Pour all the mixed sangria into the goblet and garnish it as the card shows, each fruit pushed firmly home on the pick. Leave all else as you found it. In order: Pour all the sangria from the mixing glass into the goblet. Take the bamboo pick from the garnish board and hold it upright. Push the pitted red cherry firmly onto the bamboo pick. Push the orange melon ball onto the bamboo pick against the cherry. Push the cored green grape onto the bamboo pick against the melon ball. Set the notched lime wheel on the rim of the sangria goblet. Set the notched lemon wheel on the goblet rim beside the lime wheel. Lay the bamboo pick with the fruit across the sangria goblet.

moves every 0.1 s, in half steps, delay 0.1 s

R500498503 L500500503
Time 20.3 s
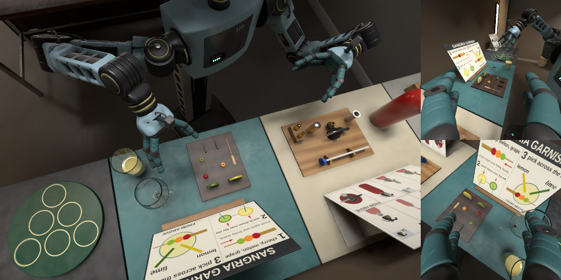C571 R478629287540579452436487425112t519434631i519566631m481566631r481434631e396615351 L580625340423520440438497578112t519566631i519434631m481434631r481566631e607675415

L499494498500496500500
L500486493502488499500
L500472483502478496500
L499460474504466495500
L499446464504456495500
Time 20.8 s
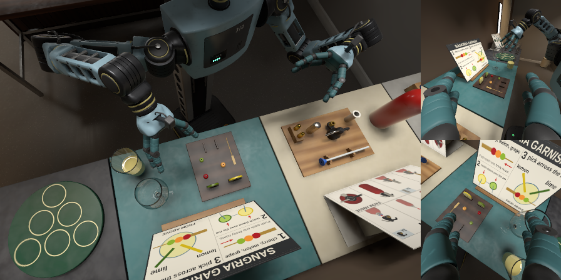C571 R478629287540579453436487425112t519434631i519566631m481566631r481434631e396615351 L580622338428522435432497574112t519566631i519434631m481434631r481566631e609673414

L498436455505446494500
L499428450505440494500
L498424448505438494500e541418454
L498426452503440493500e532420448
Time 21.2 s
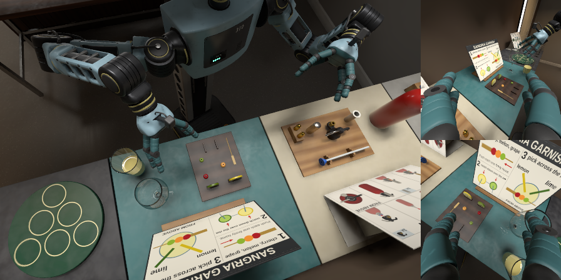C571 R478629287540579453436487425112t519434631i519566631m481566631r481434631e396615351 L581613330449528418415497552112t519566631i519434631m481434631r481566631e616663410

L499432457501446494500
L499442464501454494500
L500454473500464497500
L500468483500474497500
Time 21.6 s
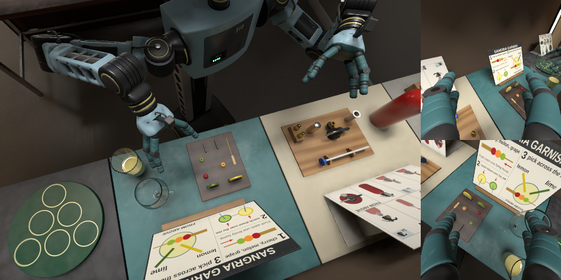C571 R478629287540579453436487425112t519434631i519566631m481566631r481434631e396615351 L581603322475531408403499526112t519566631i519434631m481434631r481566631e619651402

hold
hold
hold
hold
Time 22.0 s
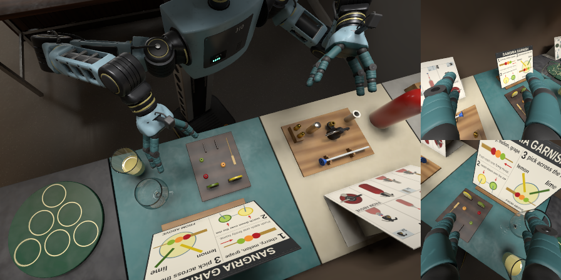C571 R478629287540579453436487425112t519434631i519566631m481566631r481434631e396615351 L581600320483531406402500518112t519566631i519434631m481434631r481566631e619648400

L500498503
hold
R500498503 L500496503
R500488503e500490500 L500488503e500490500
R500470503e500472500 L500470503e501472502
R500452503e500454497 L500452503e500454500
